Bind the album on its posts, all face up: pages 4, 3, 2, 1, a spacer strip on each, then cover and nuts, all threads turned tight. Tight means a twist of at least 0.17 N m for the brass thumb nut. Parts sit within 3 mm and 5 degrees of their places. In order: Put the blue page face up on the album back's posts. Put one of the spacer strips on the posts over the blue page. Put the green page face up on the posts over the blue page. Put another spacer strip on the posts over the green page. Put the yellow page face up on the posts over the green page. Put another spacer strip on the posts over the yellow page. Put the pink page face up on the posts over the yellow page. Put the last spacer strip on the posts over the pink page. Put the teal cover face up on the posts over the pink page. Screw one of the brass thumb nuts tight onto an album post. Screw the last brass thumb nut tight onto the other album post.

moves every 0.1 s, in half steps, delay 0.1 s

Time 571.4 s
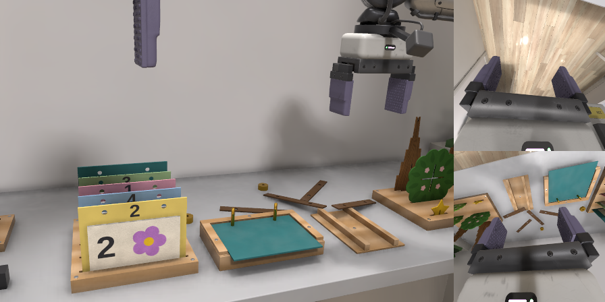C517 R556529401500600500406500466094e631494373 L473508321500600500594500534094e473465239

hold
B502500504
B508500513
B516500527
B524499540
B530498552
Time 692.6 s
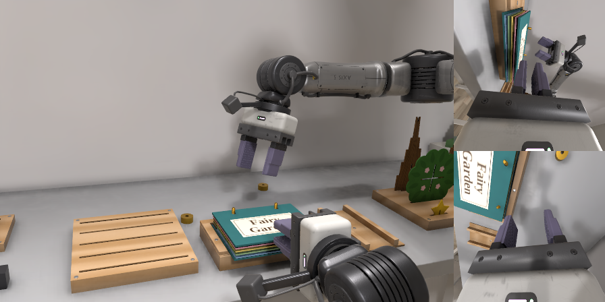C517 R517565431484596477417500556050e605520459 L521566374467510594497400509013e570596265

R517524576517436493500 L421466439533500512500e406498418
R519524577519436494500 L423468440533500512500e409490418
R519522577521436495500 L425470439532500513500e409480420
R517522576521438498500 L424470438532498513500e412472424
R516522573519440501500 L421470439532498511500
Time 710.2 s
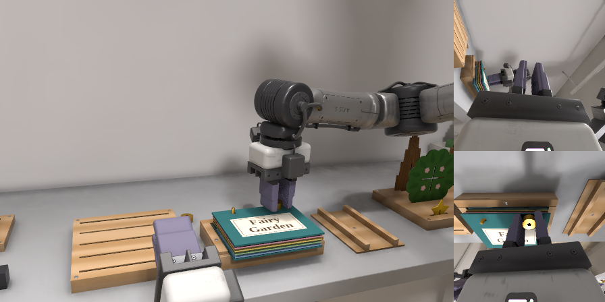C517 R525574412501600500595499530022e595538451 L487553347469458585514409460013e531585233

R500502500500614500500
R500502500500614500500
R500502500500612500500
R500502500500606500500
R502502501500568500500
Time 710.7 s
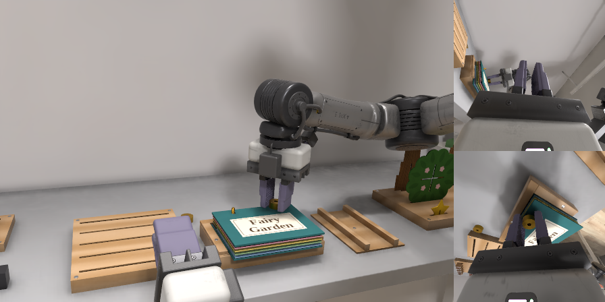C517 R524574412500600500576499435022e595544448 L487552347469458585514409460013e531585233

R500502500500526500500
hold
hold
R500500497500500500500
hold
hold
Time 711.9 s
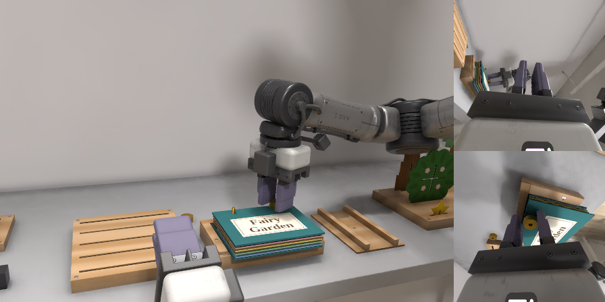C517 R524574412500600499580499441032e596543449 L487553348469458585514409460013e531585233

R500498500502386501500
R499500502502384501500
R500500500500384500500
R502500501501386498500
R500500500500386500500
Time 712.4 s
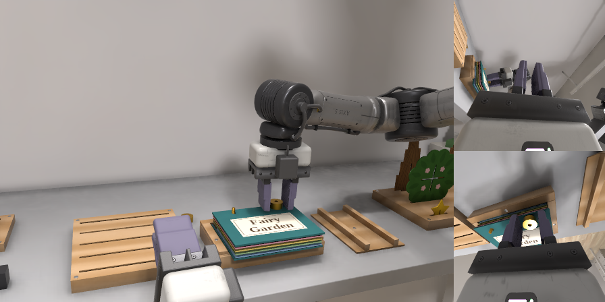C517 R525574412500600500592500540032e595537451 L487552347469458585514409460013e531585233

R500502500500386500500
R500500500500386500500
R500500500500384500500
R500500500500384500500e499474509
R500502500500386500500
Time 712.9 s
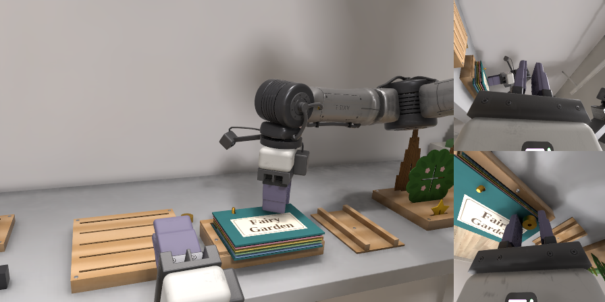C517 R524574412500600501510499599032e595532453 L487552347469458585514409460013e531585233

R500500500500386500500
R500500500500386500500
R500500500500384500500
R500500500500384500500
R500500500500386500500
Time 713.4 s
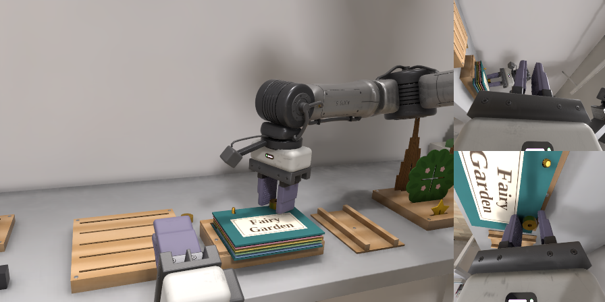C517 R525574412499600501419499558032e594527455 L487552347469458585514409460013e531585233

R500500500500386500500
R500500500500384500500
R500500500500386500500
R500500500500386500500
R500500500500386500500e496482502
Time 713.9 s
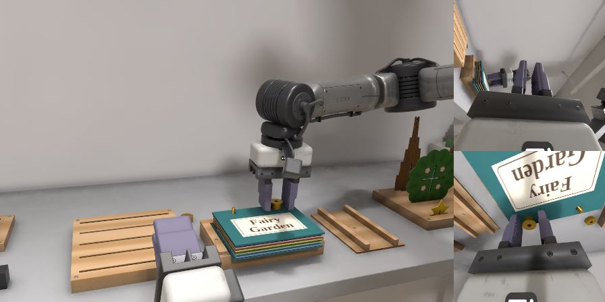C517 R525574412499600500409499459032e594524455 L487552347469458585514409460013e531585233

R500500500501386498500
R500500500500386500500
R500500500500386500500
R500500500500384500500
R500500500500392500500
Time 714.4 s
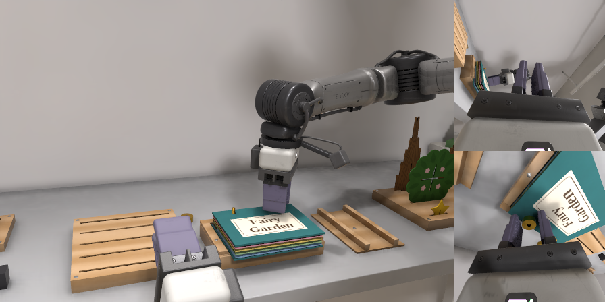C517 R525574412500600500490499400032e593520456 L487552347469458585514409460013e531585233

R500500500500432500500
R500500500500474500500
hold
hold
R500500500500506500482
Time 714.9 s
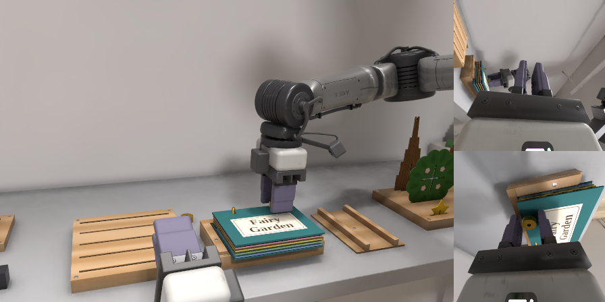C517 R525574412500600499532499405032e593519456 L487552347469458585514409460013e531585233

R500502500500516500500
R500502500500552500500e500500500
R500500500500590500500
R500500500500610500500
R500500500500612500500
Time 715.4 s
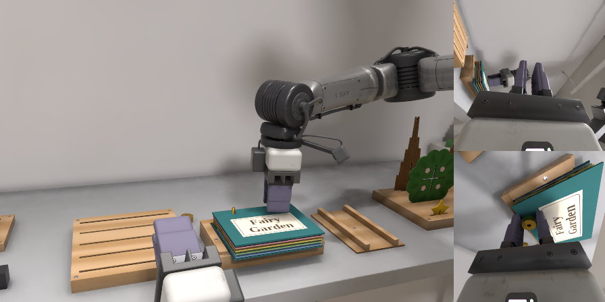C517 R525574412500600500486499401022e593520456 L487552347469458585514409460013e531585233

R500500500500614500500
R500500500500614500500
R500500500500614500500
R500500500500612500500
R500500500500614500500
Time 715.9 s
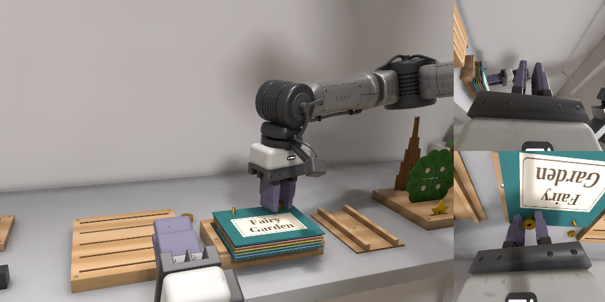C517 R525574412499600500407500462022e594524455 L487552347469458585514409460013e531585233

R500500500500614500500e501510498
R500500500500614500500
R500500500500612500500
R500500500500612500500
R500500500500614500500
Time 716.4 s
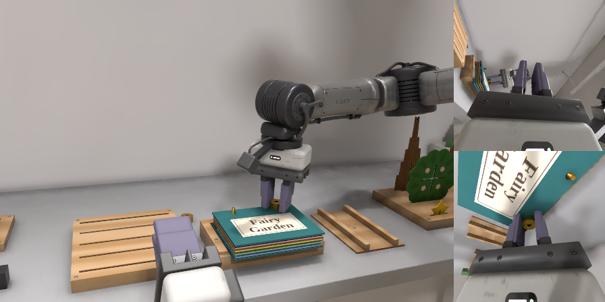C517 R525574412500600501420500560022e594528454 L487553347469458585514409460013e531585233

R500500500500614500500
R500502500500614500500
R500502500500614500500
R500502500500614500500
R500502500500612500500
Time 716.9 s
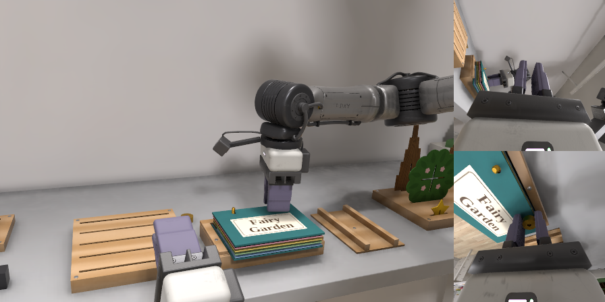C517 R525574412500600500512499599022e595533453 L487552347469458585514409460013e531585233

R500502500500614500500e502516494
R500502500500614500500
R500502500500614500500
R500502500500612500500
R500502500500612500500
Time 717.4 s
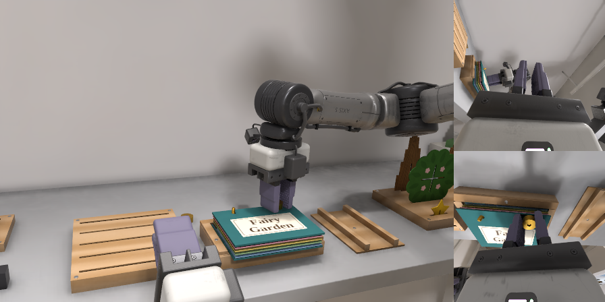C517 R525574412501600500592499540022e595538451 L487552347469458585514409460013e531585233

R500502500500614500500
R500502500500614500500
R500502500500614500500e501518491
R500502500500606500500
R500502500500566500500
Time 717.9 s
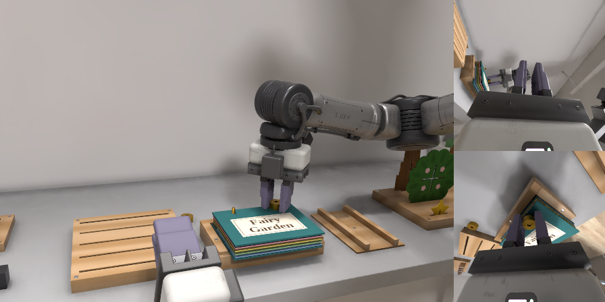C517 R525575412500600499581499442022e596544448 L487552347469458585514409460013e531585233

R500502500500526500500
hold
hold
hold
R500500497500500500500
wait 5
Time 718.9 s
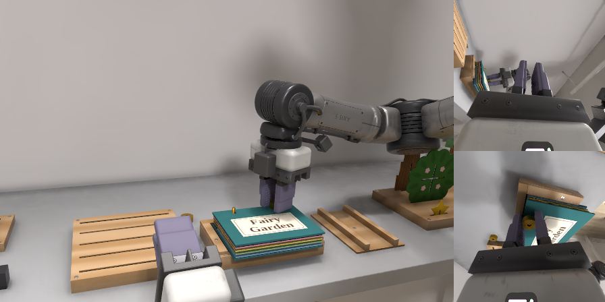C517 R525575412500600499568499426022e596545448 L487553348469458585514409460013e531585233

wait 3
R500500497500504500510
R500502500500500500500
R500502500500458500500
R500502500500412500500
R500500500502390501500
R500498500502386501500
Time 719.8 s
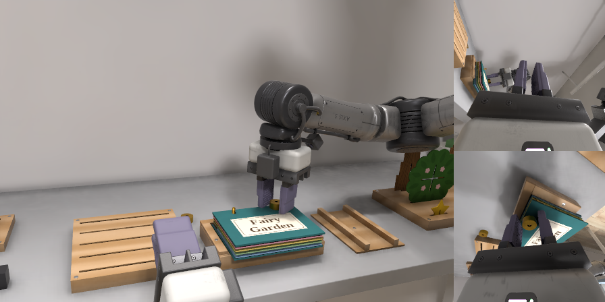C517 R525575412500600499591499459032e596542450 L487553347469458585514409460013e531585233

R500498500500386500500
R500500500501386498500
R500502500500386500500
R500500500500386500500
R502500501500384500500
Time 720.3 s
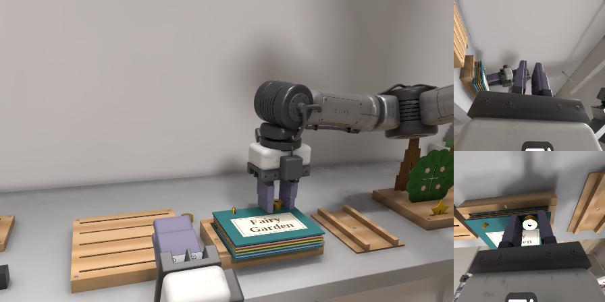C517 R525575412501600500581499558032e595536452 L487552347469458585514409460013e531585233

R500500500500384500500
R500500500500386500500
R498500499500386500500
R500500500500386500500e495474507
R499500502500386500500
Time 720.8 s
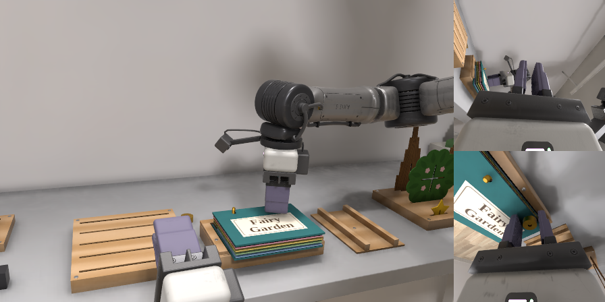C517 R525575412500600501490499599032e594530454 L487552347469458585514409460013e531585233

R500500503500386500500
R500500500500384500500
R501500498500384500500
R500500500500386500500
R500500500501386498500
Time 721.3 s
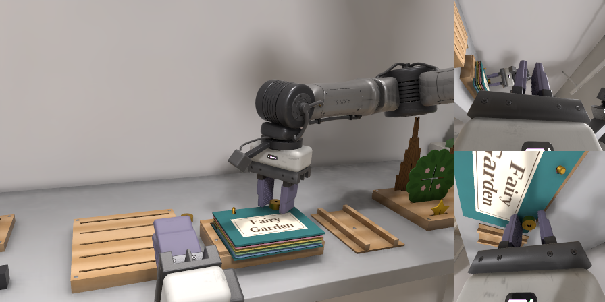C517 R525575412499600501408499540032e594526455 L487552347469458585514409460013e531585233

R500500500501384498500
R498500499500384500500
R500500500500386500500
R500500500500386500500
R500500500498386499500
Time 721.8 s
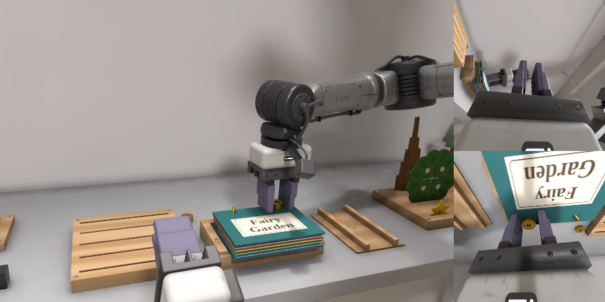C517 R525574412499600500420500440032e594522456 L487552347469458585514409460013e531585233

R500500500500386500500
R500500500500386500500e498482503
R500500500501384498500
R500500500500392500500
R500500500500432500500
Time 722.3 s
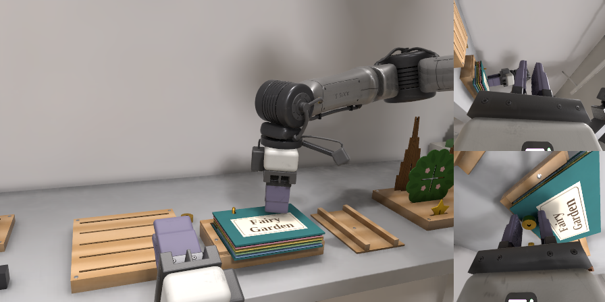C517 R524574412500600500512500401032e593518456 L487552347469458585514409460013e531585233

hold
R500500500500496500500
hold
hold
R500500500500506500482
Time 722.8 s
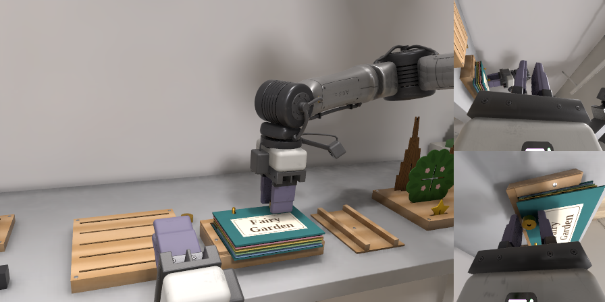C517 R525574412500600499532499405032e593518456 L487552347469458585514409460013e531585233

R500500500500516500500
R500500500500552500500
R500500500500590500500
R500502500500610500500
R500502500500612500500e501508498
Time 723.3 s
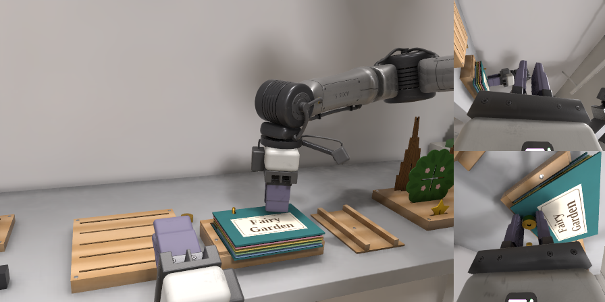C517 R525574412500600500475500403022e593520456 L487552347469458585514409460013e531585233

R500502500500612500500
R498502499500614500500
R498502499500614500500
R498502499500612500500
R498502499500614500500
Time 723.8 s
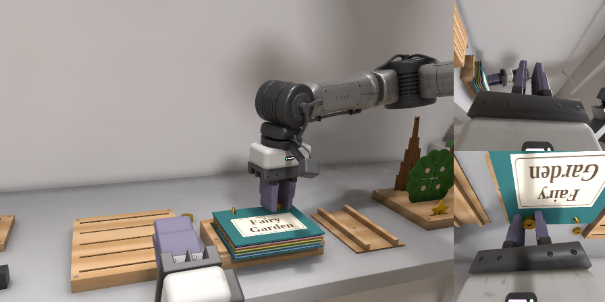C517 R524574412500600500404500472022e594524455 L487553347469458585514409460013e531584233

R500502500500614500500
R500502500500612500500
R500502500500614500500
R500502500502614501500e500512497
R500502500502614501500
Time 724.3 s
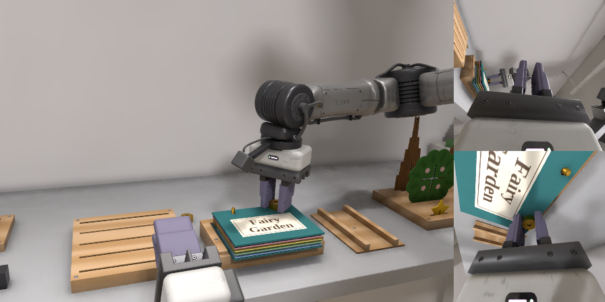C517 R525575412500600501427499569022e594528454 L487553347469458585514409460013e531585233

R500502500500612500500
R498502499500612500500
R500502500502614501500
R500502500502614501500
R500502500500614500500
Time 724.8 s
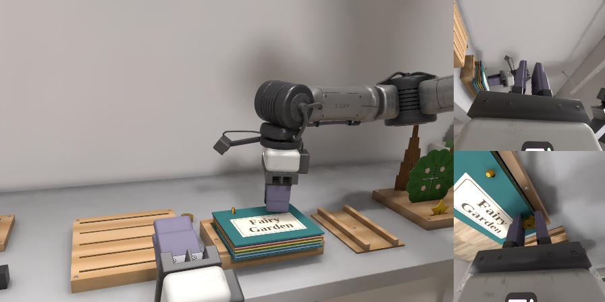C517 R525575412501600501522499598022e595533453 L487552347469458585514409460013e531585233

R500502500500614500500
R500502500500612500500
R500502500500612500500
R500502500500614500500e502516494
R500502500500614500500
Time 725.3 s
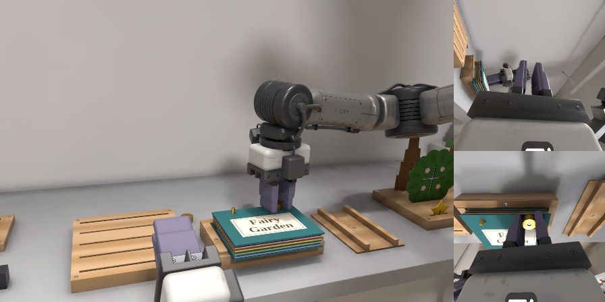C517 R525575412501600500595499531022e595538451 L487552347469458585514409460013e531585233

R500502500500614500500
R500502500502612501500
R502502501500612500500
R502502501500606500500
R500502500500568500500
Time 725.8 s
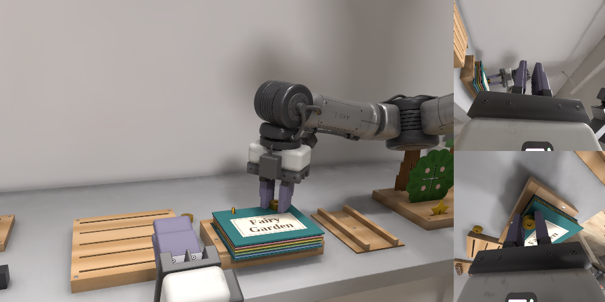C517 R524575412500600500576499435022e596544448 L487552347469458585514409460013e531585233

R500502500500526500500
hold
hold
R500500497500500500500
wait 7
R500500497500500500510
R500502497500504500500
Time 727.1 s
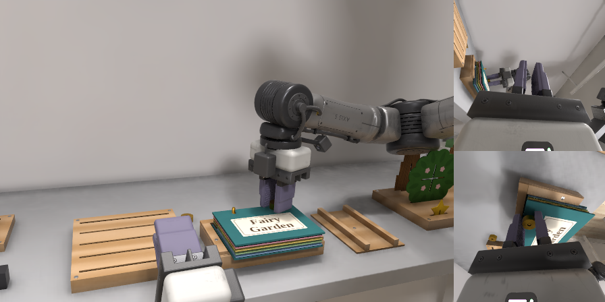C517 R525575412500600499568499427022e596545448 L487553348469458585514409460013e531585233

R500502500500500500500
R500502500500460500500
R501502496500412500500
R501500496500388500500
R500498500500382500500
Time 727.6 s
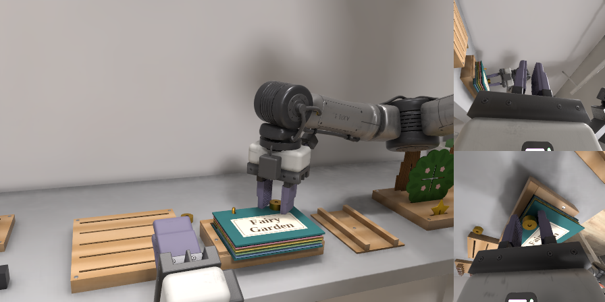C517 R525575412501600500595499469032e595542449 L487553347469458585514409460013e531585233

R499500502500384500500 L499500502
R500500500500382500500
R502502501500382500500
R500500500500384500500
R500500500500384500500
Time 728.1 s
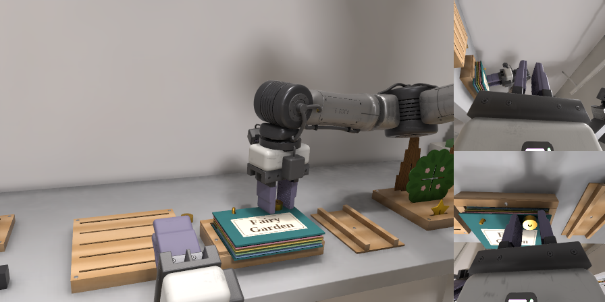C517 R525575412501600500572499569032e595536452 L487552347469458585514409460013e531585233

R500500500500384500500
R500500500500384500500
R500500500500382500500e497474508
R500500500500382500500
R500500500500384500500
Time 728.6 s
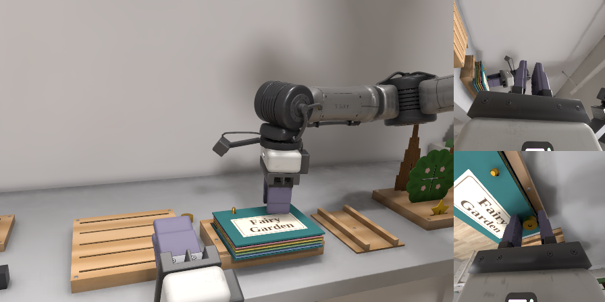C517 R524575412500600501474499596032e594530454 L487552347469458585514409460013e531585233

R500500500500384500500
R500500500500384500500
R500500500500384500500
R500500500500384500500
R500500500500382500500
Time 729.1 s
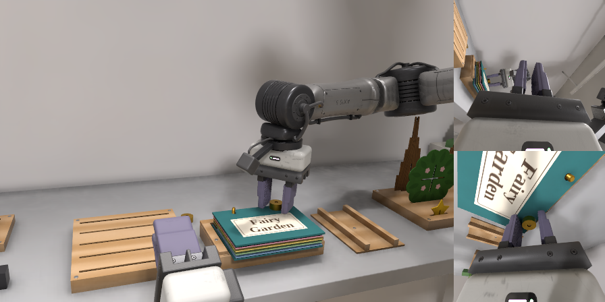C517 R524575412499600501403499524032e594526455 L487552347469458585514409460013e531585233

R500500500501382498500
R500500500501382498500
R498500499500384500500
R500500500500384500500e498482503
R500500500498382499500
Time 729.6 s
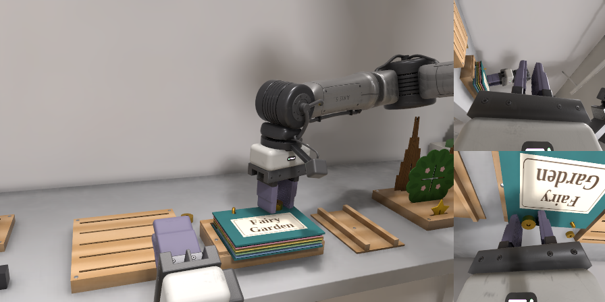C517 R524575412499600500433499426032e593522456 L487553347469458585514409460013e531585233

R500500500500382500500
R500500500500392500500
R500500500501432498500
R500500500501474498500
hold
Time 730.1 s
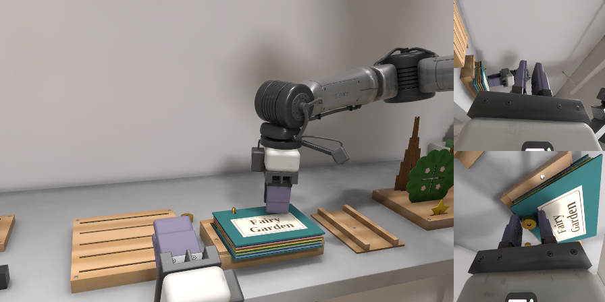C517 R524575412500600500501500400032e593519456 L487553347469458585514409460013e531585233

hold
R500500500500506500482
R500500500500514500500
R500500500499544502500
R500500500499576502500
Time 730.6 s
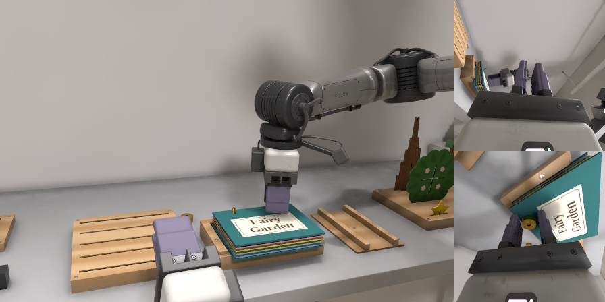C517 R524575412500600500486500401032e593520456 L487552347469458585514409460013e531585233

R500502500500592500500e503508500
R500502500500596500500
R500502500500596500500
R500502500500596500500
R500502500500596500500
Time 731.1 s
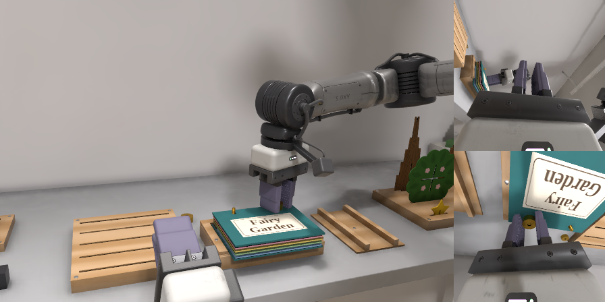C517 R525575412499600500415500447023e594523455 L487553347469458585514409460013e531585233

R500502500500596500500
R500502500500594500500
R497502500500594500500e501510498
R497502500500596500500
R500502500500596500500
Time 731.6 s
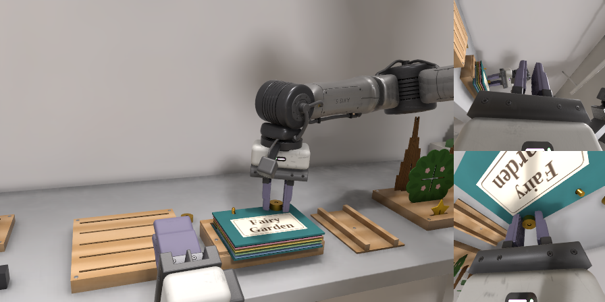C517 R525575412500600501405500531023e594526455 L487553347469458585514409460013e531585233

R500502500500594500500
R500502500500594500500
R500502500500596500500
R500502500500596500500
R500502500502596501500e500508497
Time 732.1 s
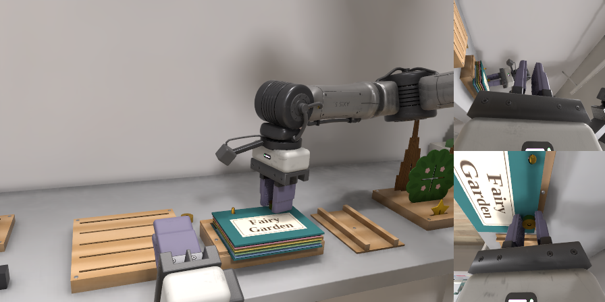C517 R525575412500600500462500593023e595530454 L487553347469458585514409460013e531585233

R500502500502596501500
R500502500500596500500
R500502500500592500500
R500502500500572500500
R502500501500548500500
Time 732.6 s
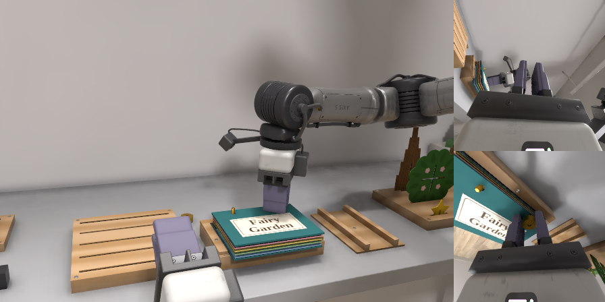C517 R525575412500600500540499591022e595533453 L487553347469458585514409460013e531585233

R502500501500534500500
R499500502502532501500
R499500502502532501500
R499500502500532500500
R500500500500492500500
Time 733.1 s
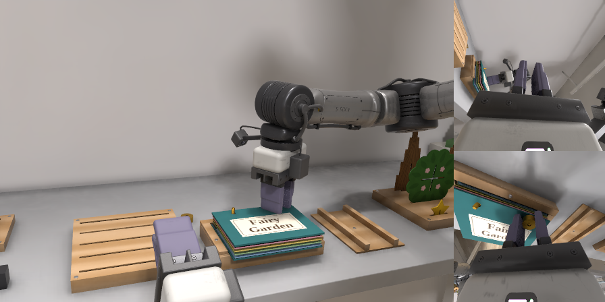C517 R525575412500600500565500576022e595535452 L487553347469458585514409460013e531585233

hold
hold
hold
hold
R500500500500524500500
R500500500500550500500
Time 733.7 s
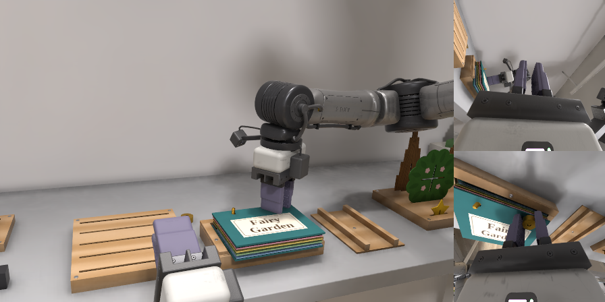C517 R525575412500600500560500580022e595535452 L487553347469458585514409460013e531585233

R499500502500564500500
R500500503500566500500
R500500503500564500500
R500500503500564500500
R499500502501564498500
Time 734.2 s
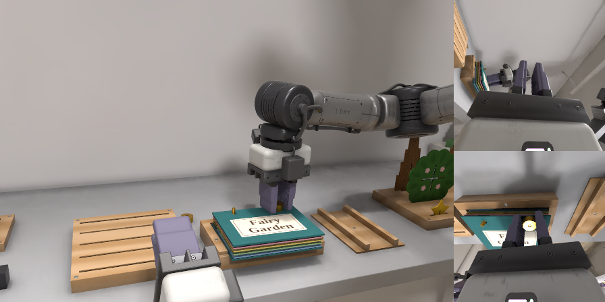C517 R525575412500600500593500537023e596538451 L487553347469458585514409460013e531585233

R500500500501564498500
R498500499500562500500
R498500499500558500500
R499500502500536500500
R497500500
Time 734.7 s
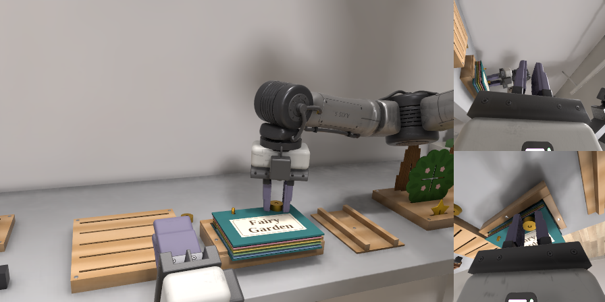C517 R525575412501600500599499483023e595541450 L487553347469458585514409460013e531585233

hold
hold
R497500500
R497500505
R497500508
hold
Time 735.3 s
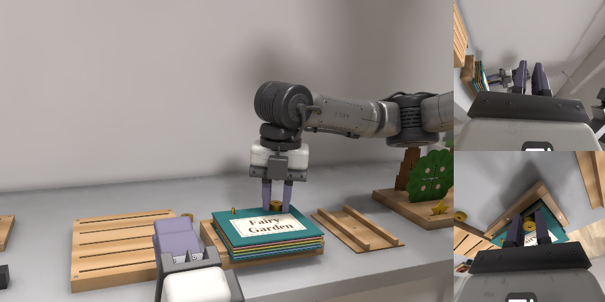C517 R525575412501600500598499481022e596541450 L487553347469458585514409460013e531585233

R499500504502502501500
R498500503
hold
R498500503500500500528
hold
